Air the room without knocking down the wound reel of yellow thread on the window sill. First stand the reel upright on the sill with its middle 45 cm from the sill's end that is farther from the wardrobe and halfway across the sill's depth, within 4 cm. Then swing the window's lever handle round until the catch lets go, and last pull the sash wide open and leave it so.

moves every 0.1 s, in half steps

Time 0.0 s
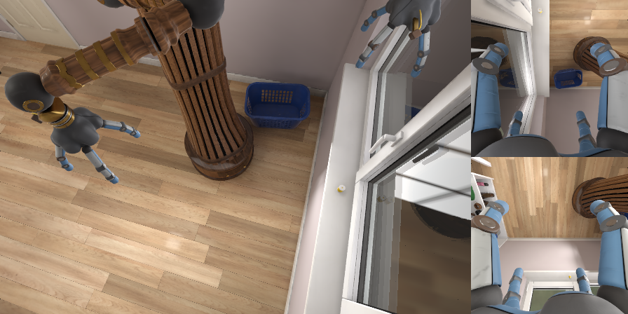C566 R384673336500600500588500547195t500390679i609500679m500609679r391500679e470598393 L607656406500600500412500453195t500610679i610500679m500390679r390500679e604607509

R496500502 L495498501
R496504502 L495502501
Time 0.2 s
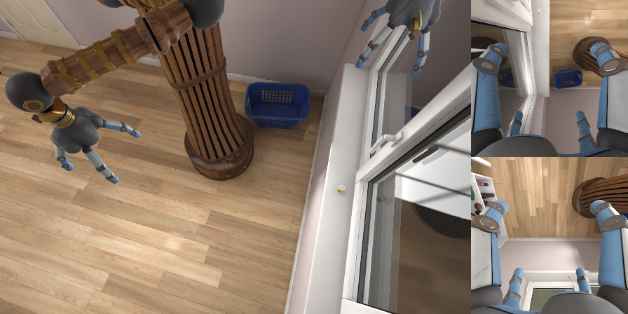C566 R384673337500600500588500547195t500390679i609500679m500609679r391500679e470598393 L607656406500600500412500453195t500610679i610500679m500390679r390500679e604607509

R495514501e501518498 L496512502e499516490
R496526500e501532498 L496524502e499530490
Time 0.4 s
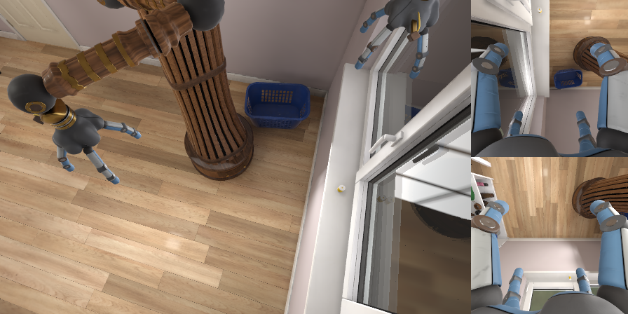C566 R384675337500600500588500547195t500390679i609500679m500609679r391500679e470599393 L607658407500600500412500453195t500610679i610500679m500390679r390500679e604608509

R497538501e501542498 L496536500e500540488
R497544501e501544498 L496544500e500544488
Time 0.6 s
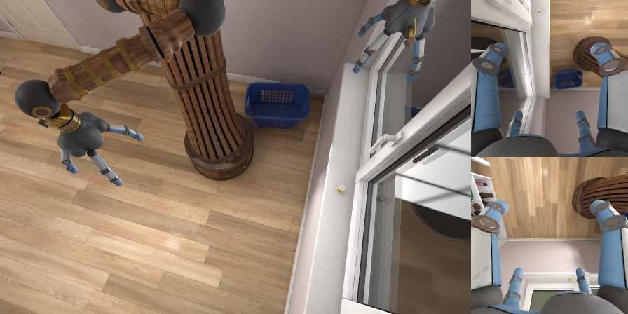C566 R384678337500600500588500547195t500390679i609500679m500609679r391500679e470603393 L607662406500600500412500453195t500610679i610500679m500390679r390500679e604612509

R496546500e501546498 L496544502e501544491
R495538501e500542500 L496534502e499540490
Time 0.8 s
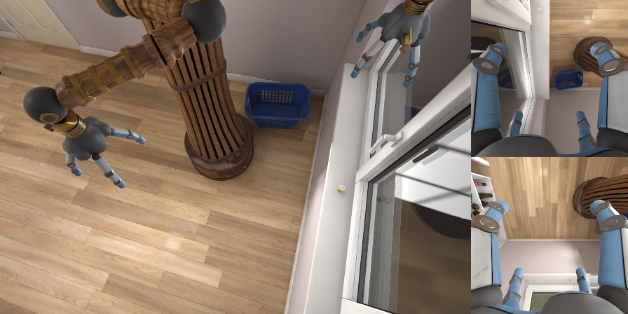C566 R384685336500600500588500547195t500390679i609500679m500609679r391500679e470608393 L607668406500600500412500453195t500610679i610500679m500390679r390500679e604617509

R496538502e500544500 L495534501e499542490
R496540502e500546500 L495538501e500544488
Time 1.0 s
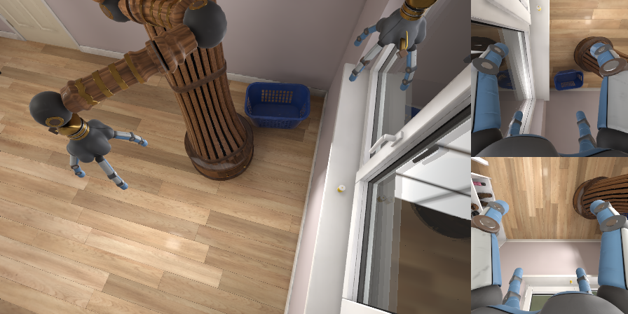C566 R384689336500600500588500547195t500390679i609500679m500609679r391500679e470612393 L607672406500600500412500453195t500610679i610500679m500390679r390500679e604622509

R496542502e501548498 L496540502e499546490
R495540501e501546498 L496540502e499544490
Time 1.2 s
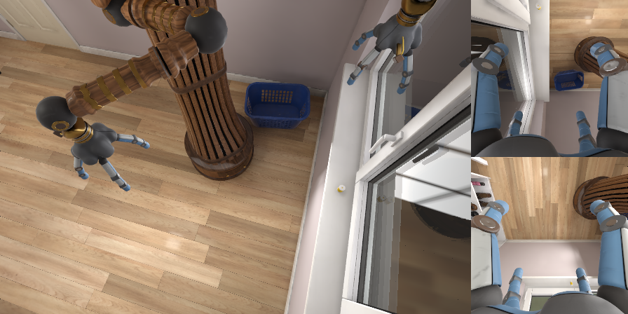C566 R384694337500600500588500547195t500390679i609500679m500609679r391500679e470617393 L607677407500600500412500453195t500610679i610500679m500390679r390500679e604626509

R496542500e501546498 L495540501e499544490
R497540501e501544498 L496538500e500544488
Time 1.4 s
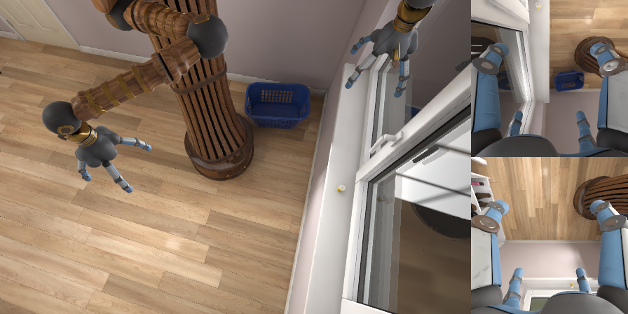C566 R384699336500600500588500547195t500390679i609500679m500609679r391500679e470622393 L607682407500600500412500453195t500610679i610500679m500390679r390500679e604631510

R496534502e500540500 L496530500e500538488
R496534502e500540500 L496532502e499538490
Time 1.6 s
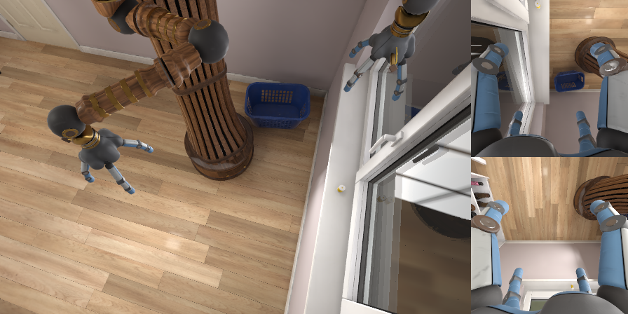C566 R384702336500600500588500547195t500390679i609500679m500609679r391500679e470626393 L607686406500600500412500453195t500610679i610500679m500390679r390500679e604635509

R495536501e500542500 L495534504e499540490
R495530501e500540500 L496528502e497538489
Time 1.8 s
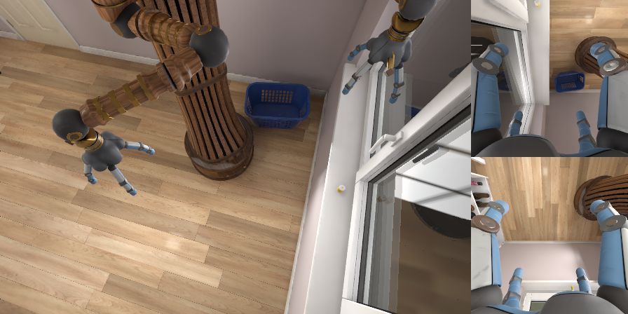C566 R384706337500600500588500547195t500390679i609500679m500609679r391500679e470630393 L607690407500600500412500453195t500610679i610500679m500390679r390500679e604639509

R497516501e500528500 L496514500e498524487
R497504501
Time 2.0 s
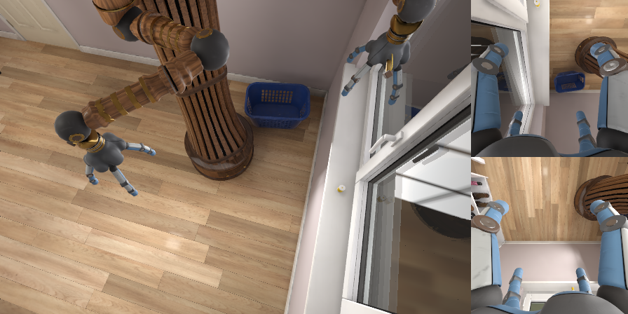C566 R384708336500600500588500547195t500390679i609500679m500609679r391500679e470633393 L607691406500600500412500453195t500610679i610500679m500390679r390500679e604642509

hold
hold
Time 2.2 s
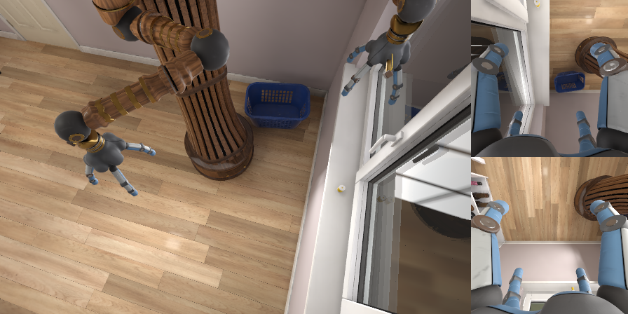C566 R384707336500600500588500547195t500390679i609500679m500609679r391500679e470633393 L607691406500600500412500453195t500610679i610500679m500390679r390500679e604642509

hold
hold
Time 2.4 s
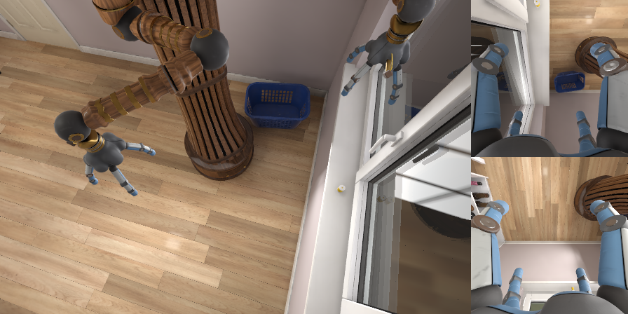C566 R384707337500600500588500547195t500390679i609500679m500609679r391500679e470633393 L607691406500600500412500453195t500610679i610500679m500390679r390500679e604642509

L489508496501504498500t500495500i495500500m500505500r505500500e496490486
L479518485501508498500t500489500i489500500m500511500r511500500e492476482
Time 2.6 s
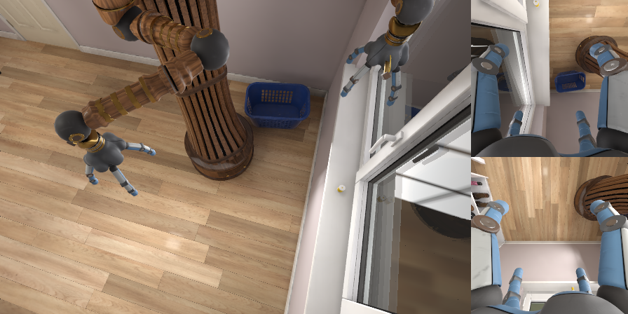C566 R384707337500600500588500547195t500390679i609500679m500609679r391500679e470633393 L606692406500600501411501454194t500607679i607500679m500393679r393500679e604641509

L466530475502512497500t500488500i488500500m500512500r512500500
L456540468501518494500t500491500i489500500m500511500r511500500
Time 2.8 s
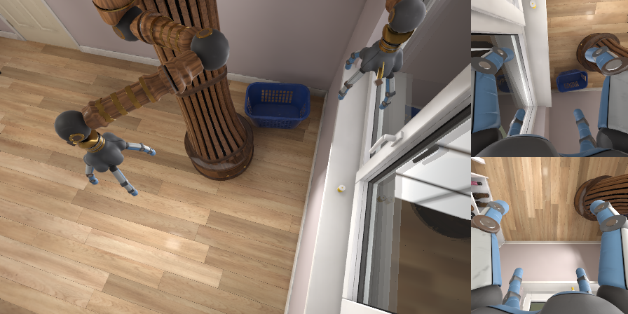C566 R384708337500600500588500547195t500390679i609500679m500609679r391500679e470633393 L604695403501600501409502458180t500600679i600500679m500400679r400500679e603639506

L450550459502524492500t500494500i489500500m500511500r511500500
L449558456504528493500t500495500i489500500m500511500r511500500
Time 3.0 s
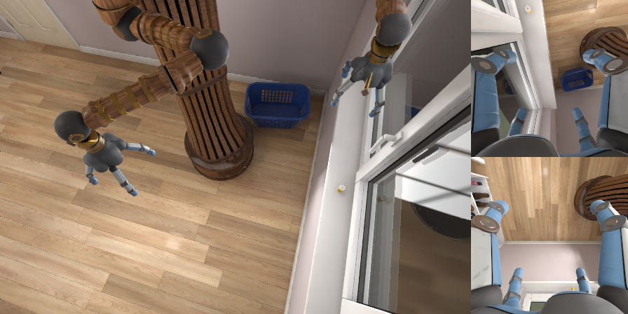C566 R384708336500600500588500547195t500390679i609500679m500609679r391500679e470633393 L597703397505600502405506469167t500594679i592500679m500408679r408500679e603641502

L447560455504532493500t500495500i489500500m500511500r511500500
L452556456503532490500t500493500i489500500m500511500r511500500
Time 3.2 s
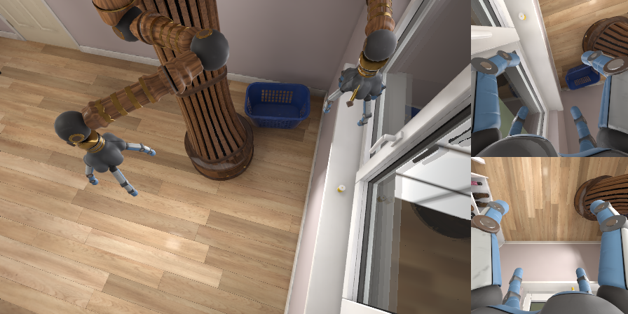C566 R384708336500600500588500547195t500390679i609500679m500609679r391500679e470633393 L592709392508600503402509481157t500591679i585500679m500415679r415500679e602644495

L455550458503532490500t500492500i489500500m500511500r511500500
L456550460502532492500t500492500i489500500m500512500r512500500
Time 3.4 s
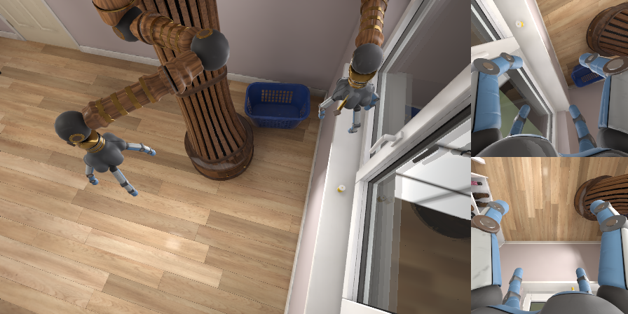C566 R384708336500600500588500547195t500390679i609500679m500609679r391500679e470633393 L589714389511599504401512490148t500587679i580500679m500420679r420500679e600645489

L459550460502530492500t500491500i488500500m500512500r512500500
L461548459503530490500t500491500i488500500m500512500r512500500
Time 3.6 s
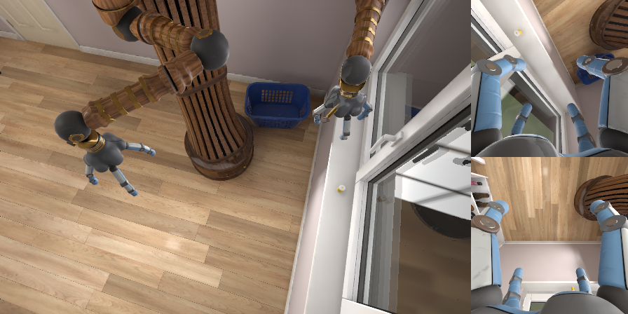C566 R384708337500600500588500547195t500390679i609500679m500609679r391500679e470633393 L584721383516599504401515505132t500581679i572500679m500429679r429500679e599648483

L466548459505532491500t500491500i488500500m500512500r512500500
L469548459504532493500t500491500i488500500m500512500r512500500
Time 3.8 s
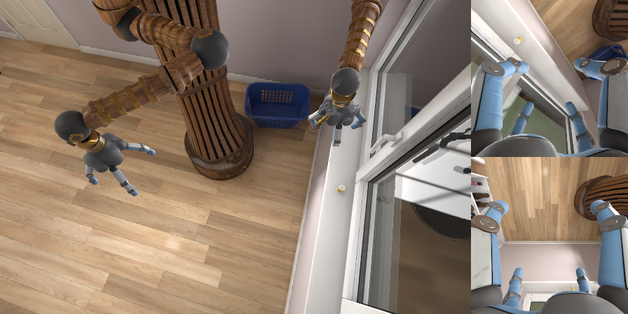C566 R384708336500600500588500547195t500390679i609500679m500609679r391500679e470633393 L581727378519598504403518518120t500575679i565500679m500436679r436500679e597650477

L470548460502532492500t500491500i488500500m500512500r512500500
L473548459503532490500t500489500i488500500m500512500r512500500
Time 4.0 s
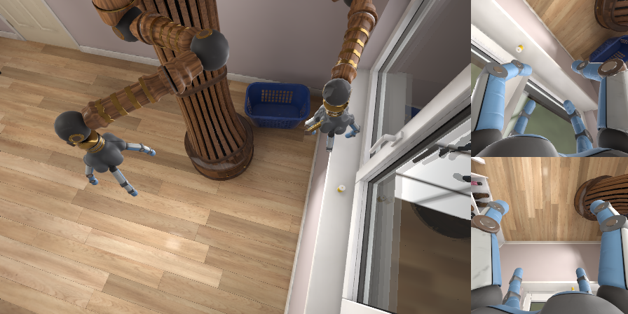C566 R384708336500600500588500547195t500390679i609500679m500609679r391500679e470633393 L578732373523597503407521530107t500569679i558500679m500442679r443500679e595652472

L477548456503532490500t500488500i488500500m500512500r512500500
L480548456502530492500t500488500i487500500m500513500r513500500
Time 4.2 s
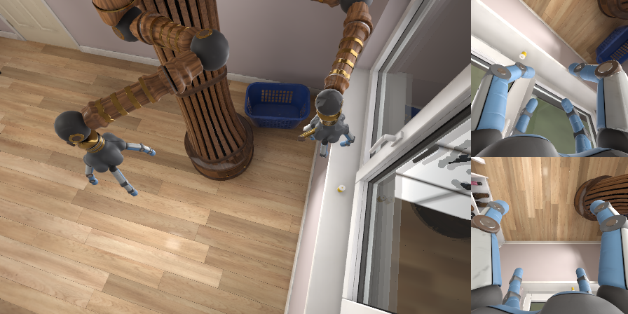C566 R384708336500600500588500547195t500390679i609500679m500609679r391500679e470633393 L577737369525597502411523539096t500563679i552500679m500448679r448500679e592654466

L485550454502530492500t500487500i489500500m500511500r511500500
L490552453502532492500t500487500i494500500m500506500r506500500
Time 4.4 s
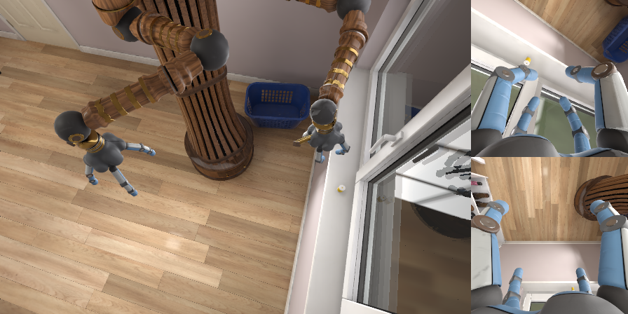C566 R384708336500600500588500547195t500390679i609500679m500609679r391500679e470633393 L575744362529596500418525552077t500553679i544500679m500456679r456500679e589656461

L498554452503532490500t500487500i496500500m500504500r504500500
L505558456503532490500t500496499i493500498m500507498r507500498
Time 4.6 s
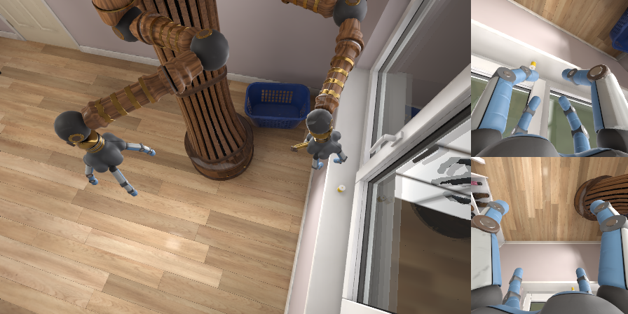C566 R384708336500600500588500547195t500390679i609500679m500609679r391500679e470633393 L575750357532595498426526562068t500545679i542500679m500458679r458500679e586659456

L511560458502532492500t500488495i479500492m500520492r520500492
L521564459502532492500t500498499i499500499m500501499r501500499
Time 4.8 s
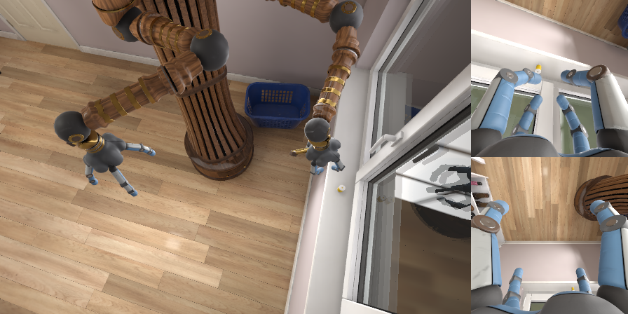C566 R384708336500600500588500547195t500390679i609500679m500609679r391500679e470633393 L577757352534594496435527571052t500541677i531500675m500469675r469500675e583663453

L531568463502532492500t500489497i490500496m500510496r510500496
L539570465501530491500t500502503i511500504m500489504r489500504
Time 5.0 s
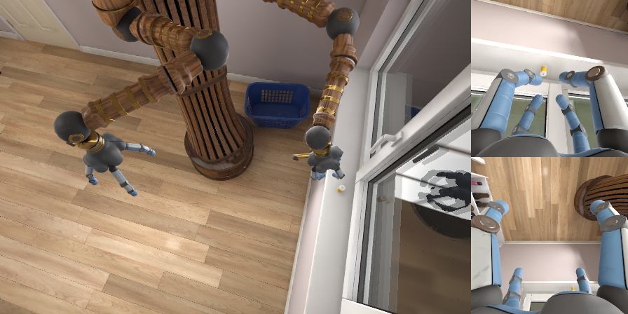C566 R383708336500600500588500547195t500390679i609500679m500609679r391500679e470633393 L581765347536593493445527579049t500538676i532500675m500469675r469500675e581667450

L545572471501528491500e481554482
L549570475501524494500e482556487
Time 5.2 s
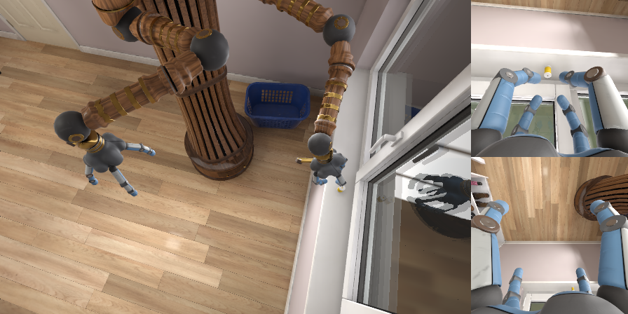C566 R384708336500600500588500547195t500390679i609500679m500609679r391500679e470633393 L585771344538592491452528583057t500540678i537500677m500463677r463500677e579672448

L548560482500516496500
L542548487
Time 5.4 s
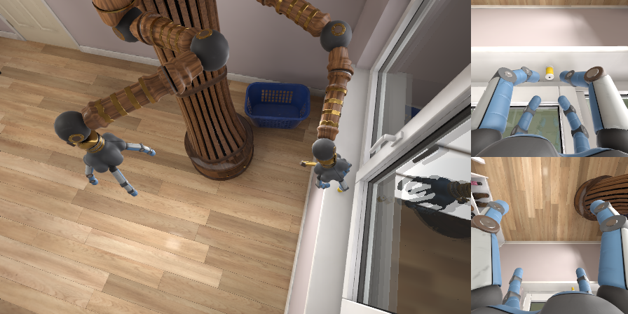C566 R384708336500600500588500547195t500390679i609500679m500609679r391500679e470633393 L592780341539592489459528587062t500541679i540500679m500459678r460500679e578677447

L531532490
L521522496
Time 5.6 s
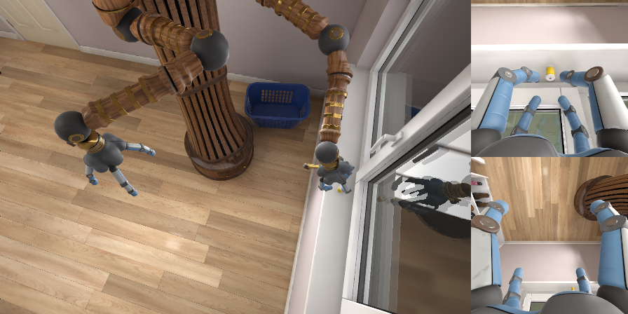C566 R384708336500600500588500547195t500390679i609500679m500609679r391500679e470633393 L595784340539592489459528587062t500541679i540500679m500459679r459500679e576680446

L512508500
hold
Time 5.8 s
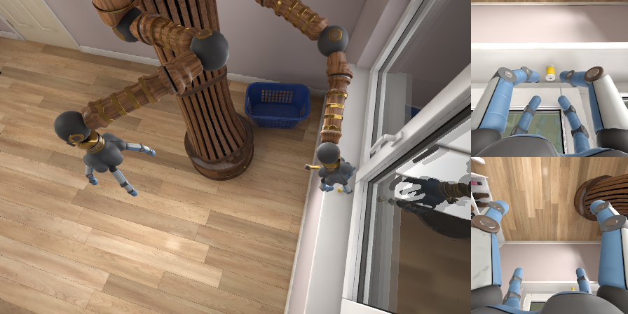C566 R384708336500600500588500547195t500390679i609500679m500609679r391500679e470633393 L596785340539591489459528587062t500541679i541500679m500459679r459500679e576681446

L498498503
hold
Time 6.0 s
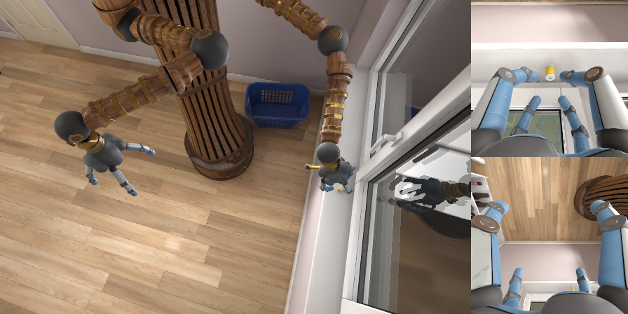C566 R384708336500600500588500547195t500390679i609500679m500609679r391500679e470633393 L596785340539591489459528587062t500541679i541500679m500459679r459500679e576681446

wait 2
L498496503
L495496504
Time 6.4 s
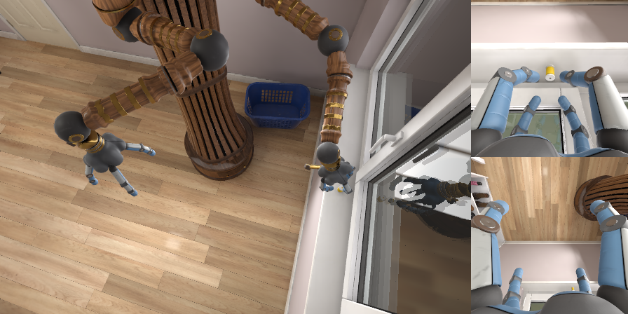C566 R384708336500600500588500547195t500390679i609500679m500609679r391500679e470633393 L596784340539591489459529586062t500541679i541500679m500459679r459500679e576681446

hold
hold
hold
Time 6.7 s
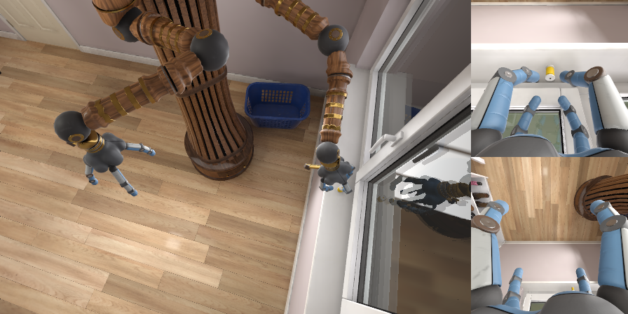C566 R384708336500600500588500547195t500390679i609500679m500609679r391500679e470633393 L595784340539591489459529586062t500541679i541500679m500459679r459500679e576680446

L503508502t500494499i496500500m500504500r504500500
L509522501
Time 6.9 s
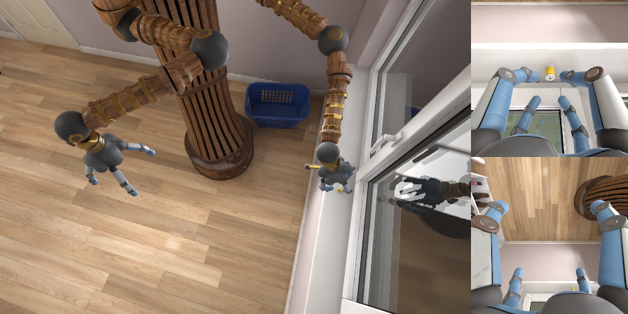C566 R384708336500600500588500547195t500390679i609500679m500609679r391500679e470633393 L596785340539591489459528586061t500540679i540500679m500460679r460500679e576681446

L515538497t500495500i496500500m500504500r504500500
L521548496t500498499i496500499m500504499r504500499
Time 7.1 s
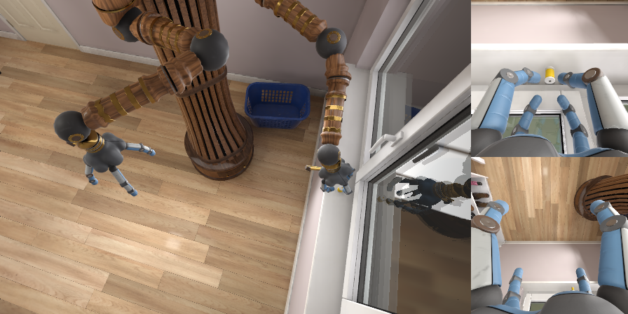C566 R384708336500600500588500547195t500390679i609500679m500609679r391500679e470633393 L598789340539591489459528587054t500536678i537500679m500463679r463500679e574684445

L522550499t500500501i499500500m500501500r501500500
L519544499t500498499i496500499m500504499r504500499
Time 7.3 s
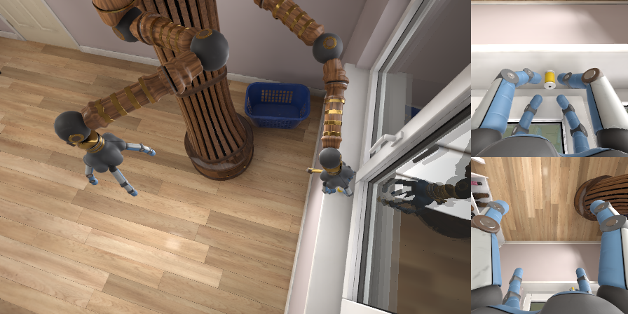C566 R384708336500600500588500547195t500390679i609500679m500609679r391500679e470633393 L600796339539592489458528587051t500535678i536500678m500464678r464500678e572688443

L513532498t500500501i500500501m500500501r500500501
L509520501t500497499i496500499m500504499r504500499
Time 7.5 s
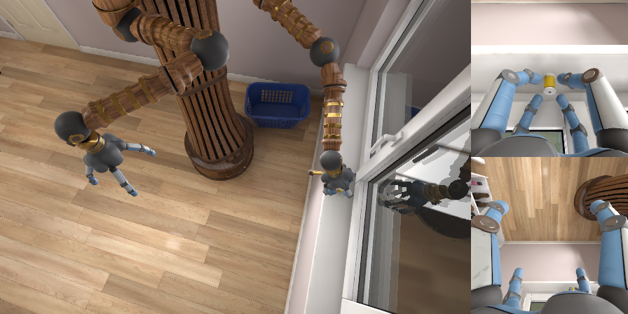C566 R384708336500600500588500547195t500390679i609500679m500609679r391500679e470633393 L602800339539592489458528587049t500535678i534500678m500466678r466500678e570691442

L505510503t500499501i500500501m500500501r500500501
Lt500494500i494500500m500506500r506500500
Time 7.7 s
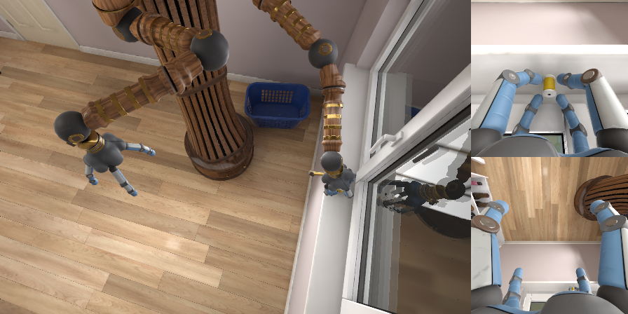C566 R384708336500600500588500547195t500390679i609500679m500609679r391500679e470633393 L603801339539591489458528586047t500533678i533500678m500467678r467500678e569692442

L499500502t500489501i490500501m500510501r510500501
Lt500488500i488500500m500512500r512500500
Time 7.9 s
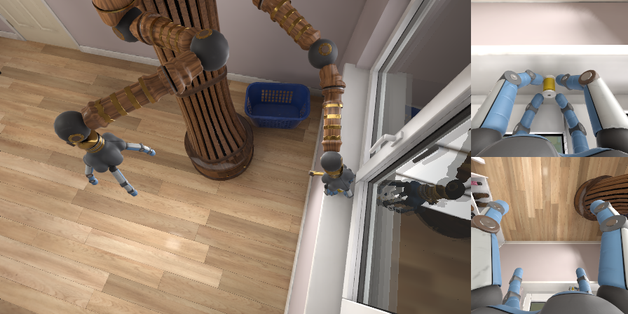C566 R384708336500600500588500547195t500390679i609500679m500609679r391500679e470633393 L603802338539591489459528586039t500529679i530500679m500470679r470500679e569692442

L499500502t500488500i488500500m500512500r512500500
Lt500497499i496500499m500504499r504500499
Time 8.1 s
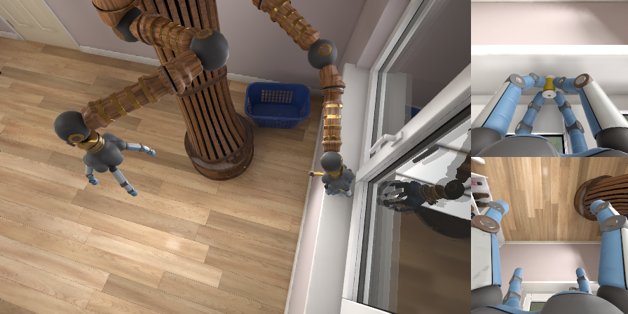C566 R384708336500600500588500547195t500390679i609500679m500609679r391500679e470633393 L604802338539591489459528586024t500521679i523500679m500477679r477500679e569693442

L498500503t500494497i492500496m500508496r508500496
Lt500497500i495500500m500505500r504500500
